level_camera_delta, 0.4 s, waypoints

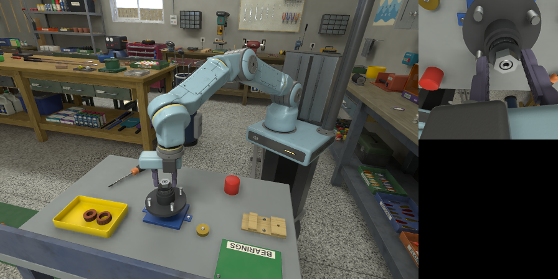R -89 382 482, -1 100 0, -100 -1 -4, 37. Camera 505, 1 46 89, 100 -3 0

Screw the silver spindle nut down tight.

R493500514501405501500
